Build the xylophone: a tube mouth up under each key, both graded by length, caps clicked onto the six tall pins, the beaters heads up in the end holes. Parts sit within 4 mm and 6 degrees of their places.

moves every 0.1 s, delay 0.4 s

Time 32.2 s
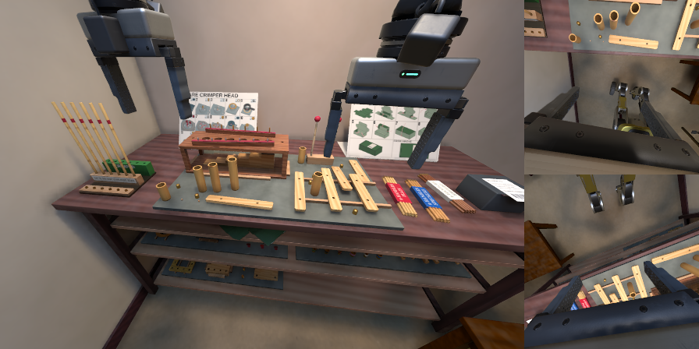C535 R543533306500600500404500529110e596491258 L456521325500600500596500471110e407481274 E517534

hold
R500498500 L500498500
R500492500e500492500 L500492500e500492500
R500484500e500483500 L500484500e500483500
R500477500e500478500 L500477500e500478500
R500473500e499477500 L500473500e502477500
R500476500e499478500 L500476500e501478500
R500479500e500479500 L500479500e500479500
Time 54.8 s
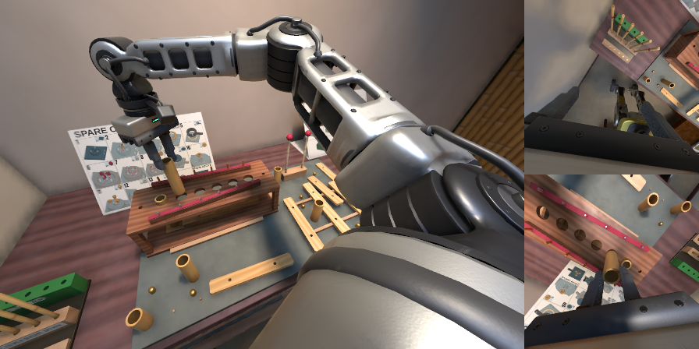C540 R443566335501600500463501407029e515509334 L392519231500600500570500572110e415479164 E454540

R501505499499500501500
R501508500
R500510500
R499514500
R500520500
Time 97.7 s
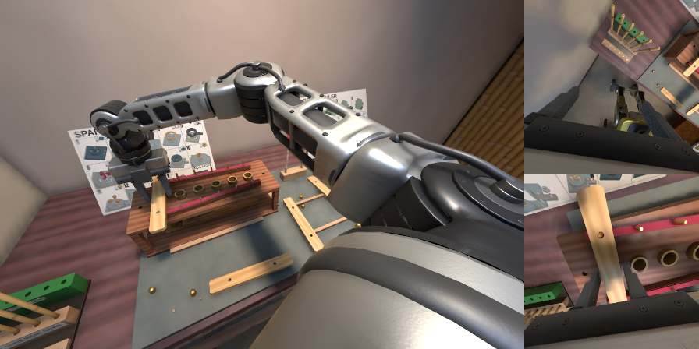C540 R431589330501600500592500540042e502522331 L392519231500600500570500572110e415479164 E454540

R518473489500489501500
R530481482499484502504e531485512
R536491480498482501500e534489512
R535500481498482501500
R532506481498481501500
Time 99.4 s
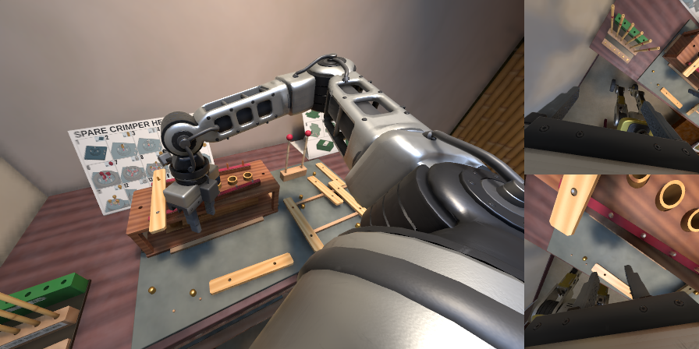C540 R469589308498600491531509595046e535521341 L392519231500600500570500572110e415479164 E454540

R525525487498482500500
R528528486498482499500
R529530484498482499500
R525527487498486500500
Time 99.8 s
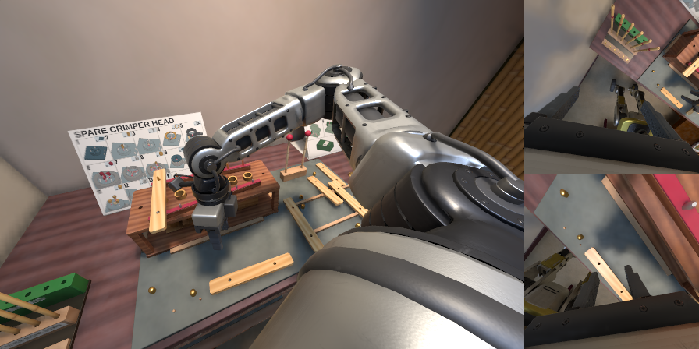C540 R478597303500599488506512599046e541525342 L392519231500600500570500572110e415479164 E454540

R518522490499491500500
R510512495
R503504498
hold
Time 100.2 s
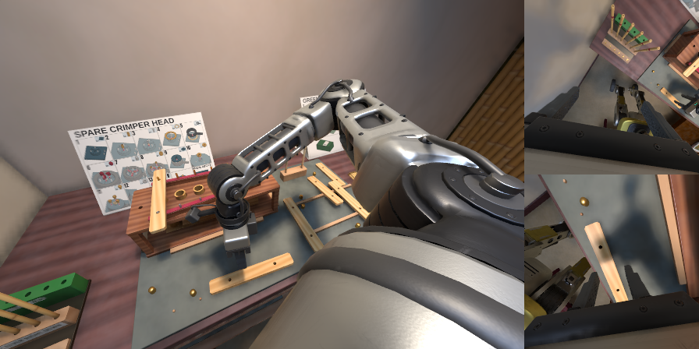C540 R491610297505599485476516596046e545532342 L392519231500600500570500572110e415479164 E454540

hold
R501509501
R501518502
R501520501500499500500
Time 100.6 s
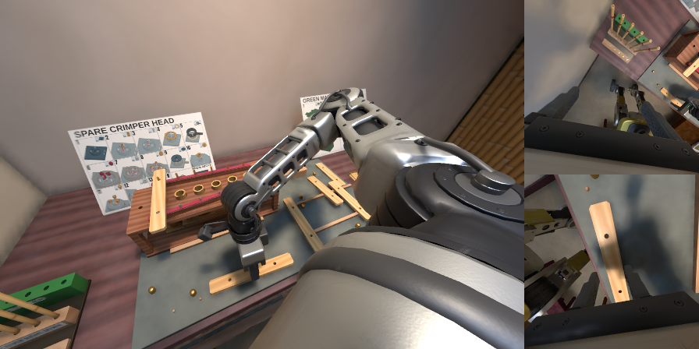C540 R496616294507599485468517593046e547535342 L392519231500600500570500572110e415479164 E454540

R501515500
R500508500e495501500
hold
hold
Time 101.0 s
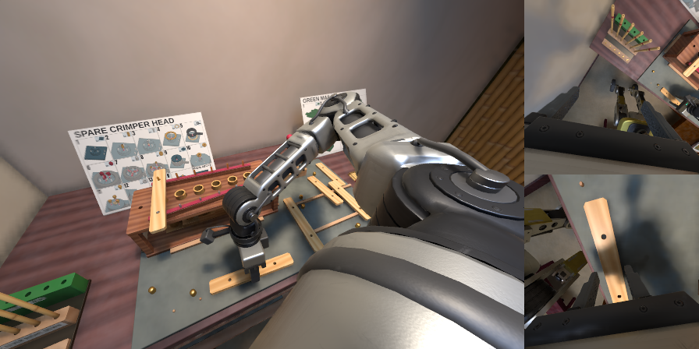C540 R496621294507599485468517593046e546537342 L392519231500600500570500572110e415479164 E454540

hold
R500500500500500500460
R500500500500500500460
R500500500500500500467
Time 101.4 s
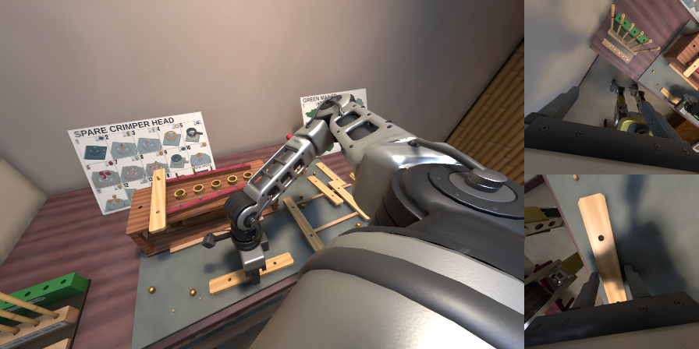C540 R496624294507599485468517593046e544538342 L392519231500600500570500572110e415479164 E454540

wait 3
R500489500500501500500
R499475501500503500500
R495462503501509500500
R492454506501515500500
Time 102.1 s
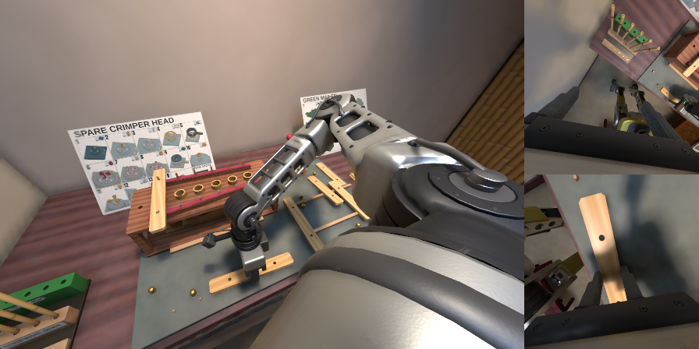C540 R496624294507599485468517593033e544538342 L392518231500600500570500572110e415479164 E454540

R489455509502518500500
R486460511502518500500e504479499
R484465512502519500500
R482469514502519500500
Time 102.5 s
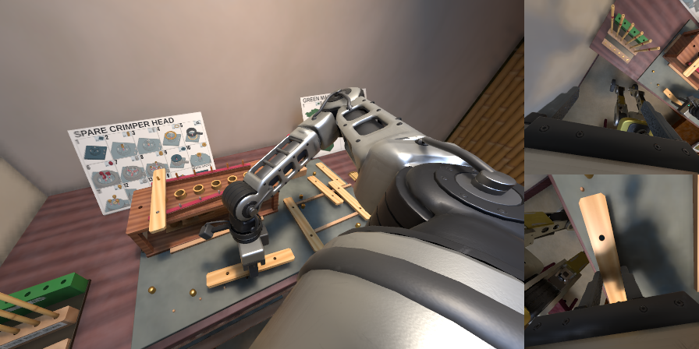C540 R496617295506599485471516594033e548534342 L392518231500600500570500572110e415479164 E454540

R481473515502519500500
R480475515502519500500
R480477515502519499500
R479479516502518499500
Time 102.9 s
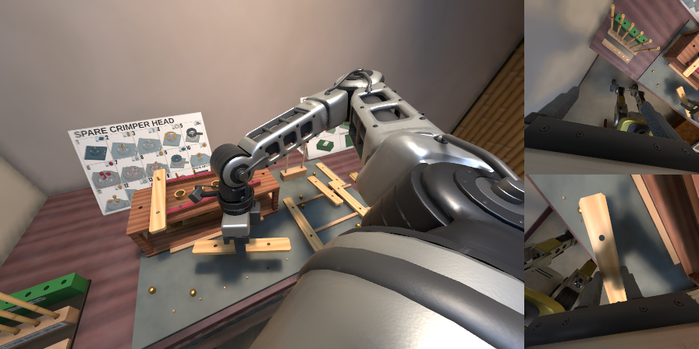C540 R490596299501599487501513599033e550526341 L392519231500600500570500572110e415479164 E454540

R478482518503518500500
R477485519503519500500
R475488519502519499500e483489499
R474490520502519499500
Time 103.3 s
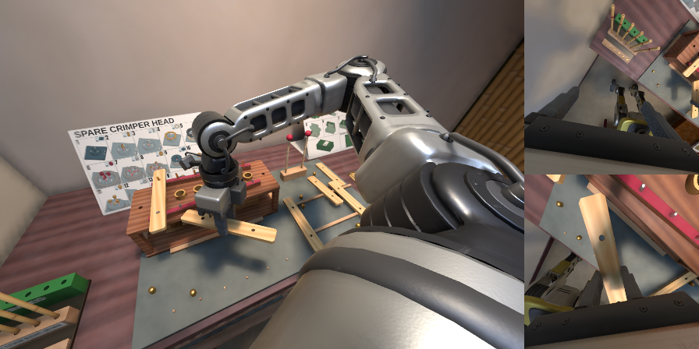C540 R481585306498599490529510595033e547521341 L392519231500600500570500572110e415479164 E454540

R473493521502519499500
R472496522502519499500
R470498523502519498500
R468499524502518498500
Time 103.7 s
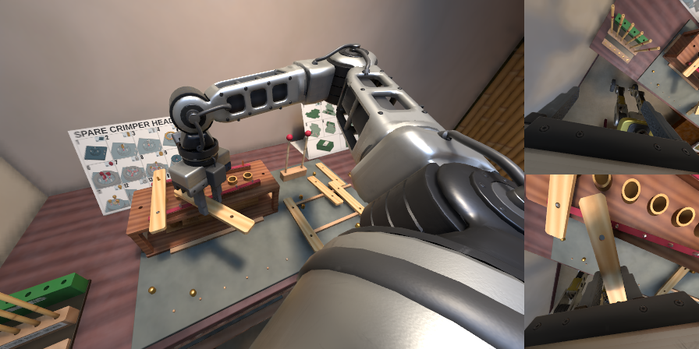C540 R471578314497600494555507583033e541516341 L392519231500600500570500572110e415479164 E454540

R464500527502518499500
R463502528502518499500
R472510521501514499500
R484517512501509499500
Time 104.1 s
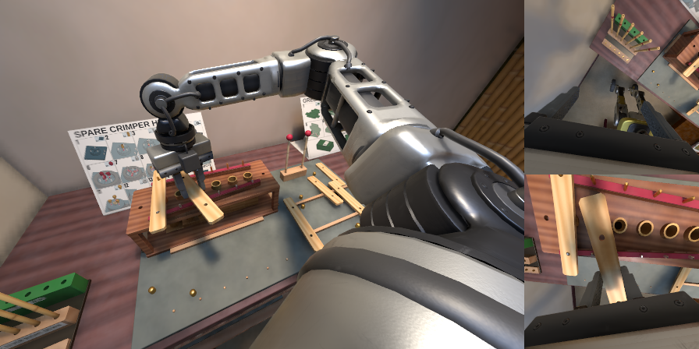C540 R459576323498600497577503564033e530515340 L392519231500600500570500572110e415479164 E454540

R493513506501504500500
hold
hold
hold
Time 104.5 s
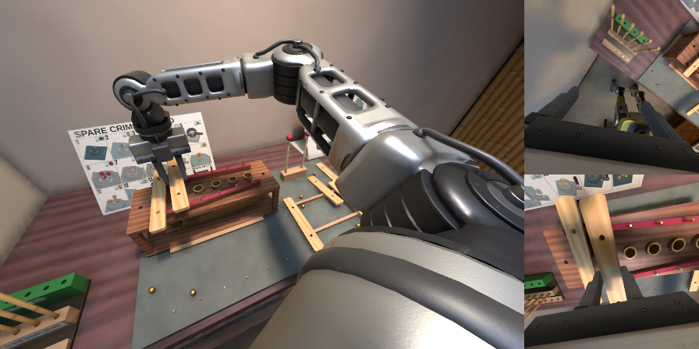C540 R445578334501600499590500543033e516516337 L392519231500600500570500572110e415479164 E454540

R501502500
R501505499
R500507499
R500508500
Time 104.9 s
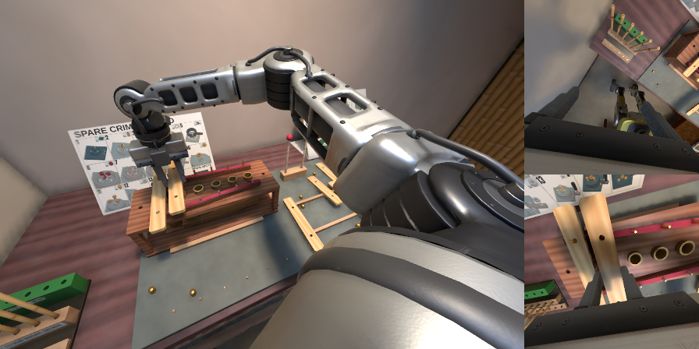C540 R443581335501600500592500540033e514518336 L392519231500600500570500572110e415479164 E454540

R500510500
R500511500e498502500
R500510500e498502500
R500508500e499502500
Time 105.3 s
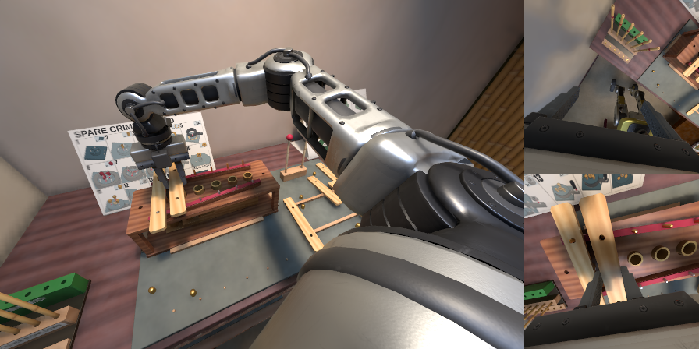C540 R443583335501600500592500540033e514518337 L392519231500600500570500572110e415479164 E454540

R500506500
hold
hold
hold
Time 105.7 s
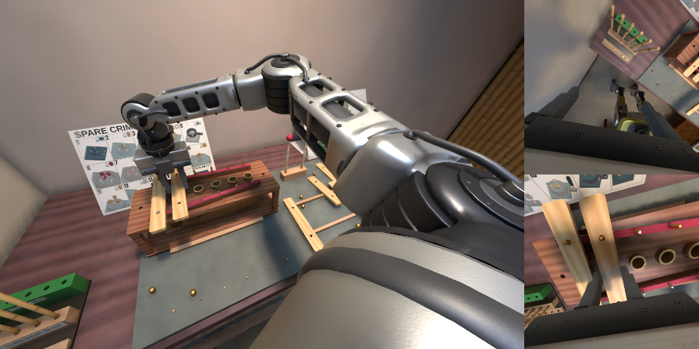C540 R443588335501600500592499540033e514520337 L392519231500600500570500572110e415479164 E454540

R500500500500500500510
R500500500500500500509
hold
hold
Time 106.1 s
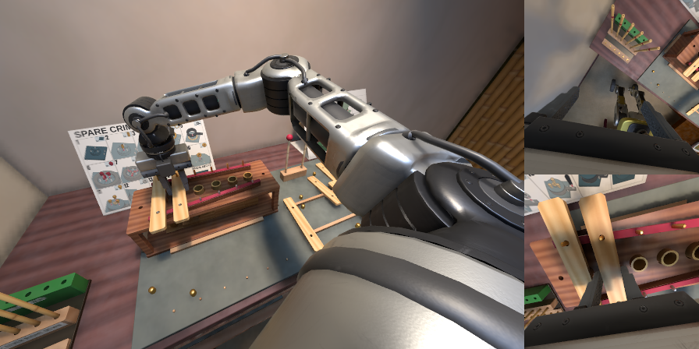C540 R443589335501600500592499540033e513520337 L392519231500600500570500572110e415479164 E454540

R501493499
R503479499
R514472496
R532476491500501500500
R546487489500501500514
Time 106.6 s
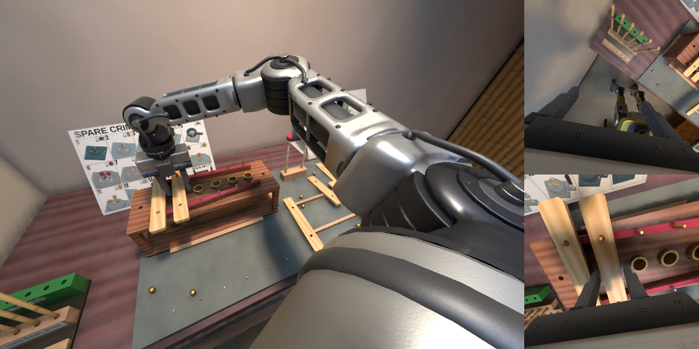C540 R443589335501600500592499540042e513520337 L392519231500600500570500572110e415479164 E454540

R552498489
R554507490
R554511492
R554515494499501499500
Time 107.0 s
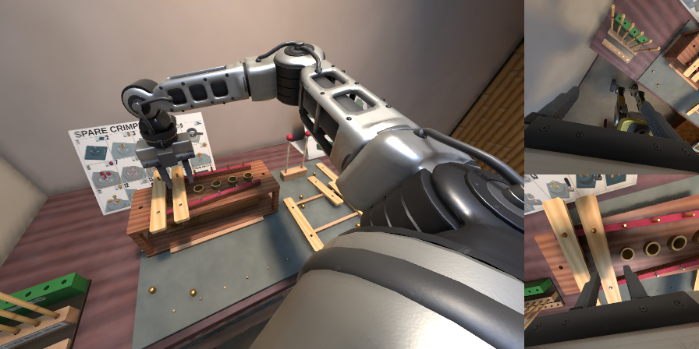C540 R447580334501600500592499540042e521515338 L392519231500600500570500572110e415479164 E454540

R553518497e551511495
R551521499500501500500
R550523500500501500500
R549526502
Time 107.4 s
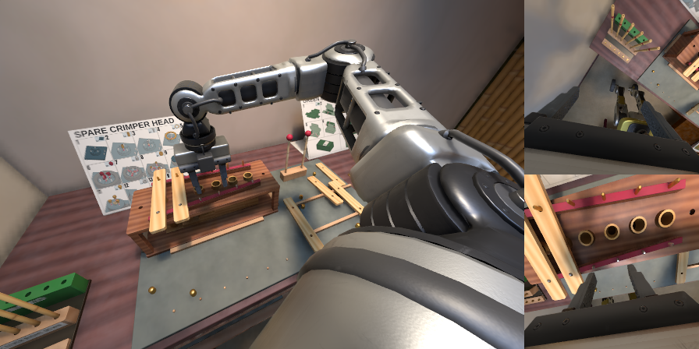C540 R469580329500600500592500539056e543517341 L392519231500600500570500572110e415479164 E454540

R548527505500501500500
R547528506
R547529505500501499500
R547529506500501499500
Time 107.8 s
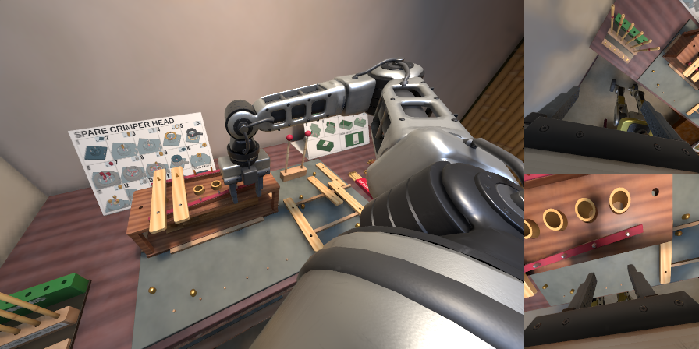C540 R492588328500600500593500538056e566523337 L392519231500600500570500572110e415479164 E454540

R546528506
R540526505e529511468
R530522504
R518515503
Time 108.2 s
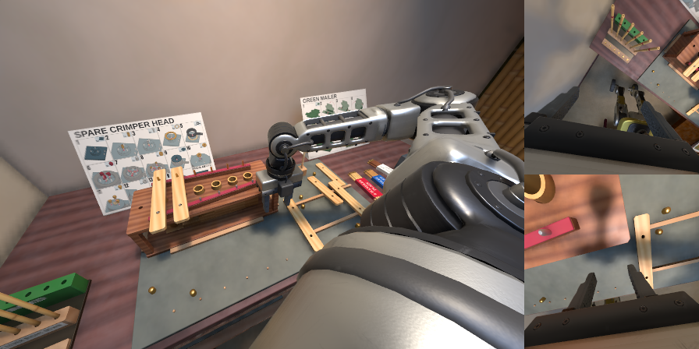C540 R515602331500600500593500536056e586532326 L392519231500600500570500572110e415479164 E454540

R508507501
hold
hold
hold
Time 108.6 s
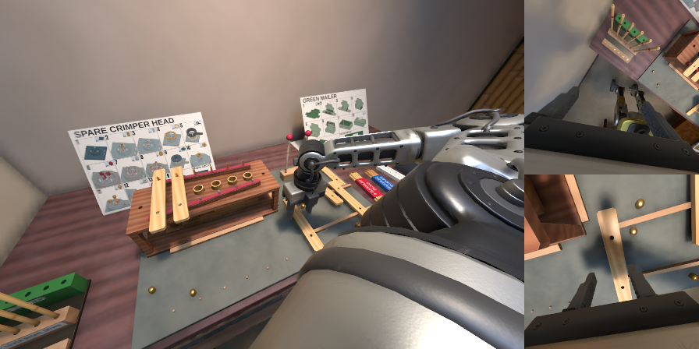C540 R532613333500600500593500536056e598536313 L392519231500600500570500572110e415479164 E454540

R499509500
R500518500e493494510
R501519500500501500500e493493510
R500514500e494495508
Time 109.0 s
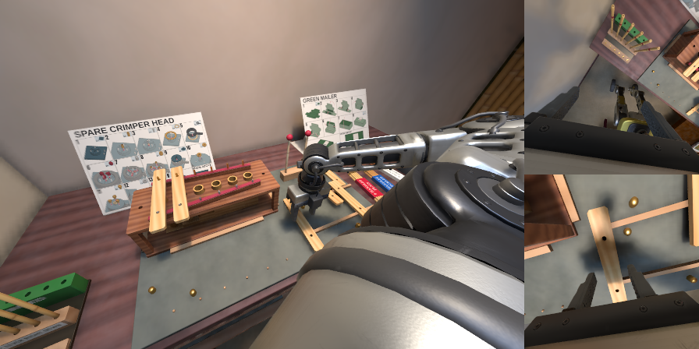C540 R535615333500600500593500536056e599537311 L392519231500600500570500572110e415479164 E454540

R500508500
R500503500
hold
hold
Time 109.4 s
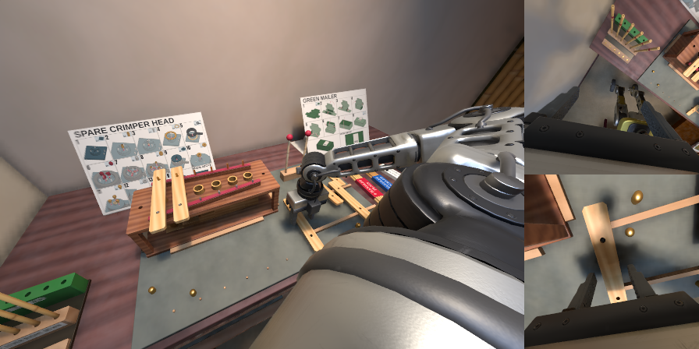C540 R535621333500600500594500535056e597535314 L392519231500600500570500572110e415479164 E454540

R500499500500500500460
R500500500500500500460
R500500500500500500460
R500500500500500500490
R500500500500500500490
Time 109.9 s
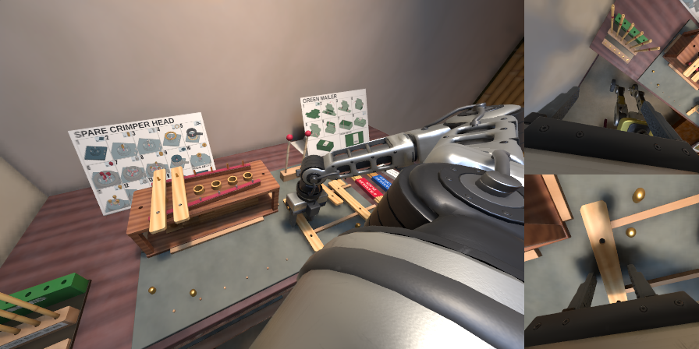C540 R535623333500600500594500535056e596534316 L392519231500600500570500572110e415479164 E454540

R500500500500500500490
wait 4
R500490500
R500478500
R499465500
R497455500
R492451501500499500500
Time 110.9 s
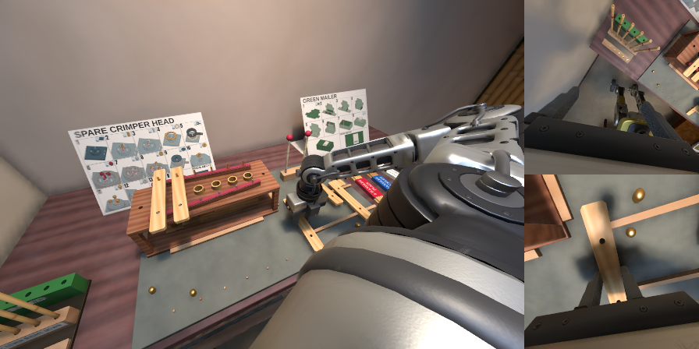C540 R535622333500600500594500535033e596534315 L392519231500600500570500572110e415479164 E454540

R486452501
R476456502499499500500
R468460503
R461466504
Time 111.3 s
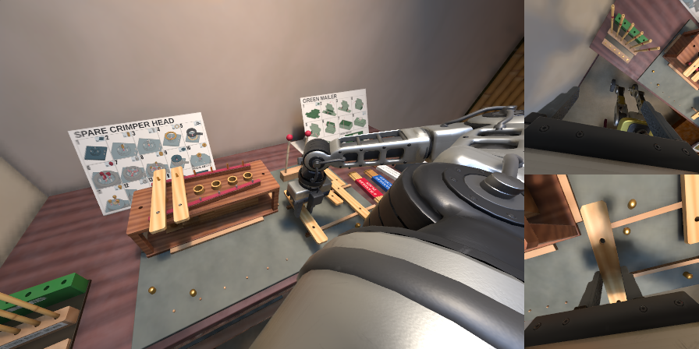C540 R534608333500600500594500535033e600534311 L392519231500600500570500572110e415479164 E454540

R457472505500499500500
R454476505
R452479505
R451483505500499500500e453482526
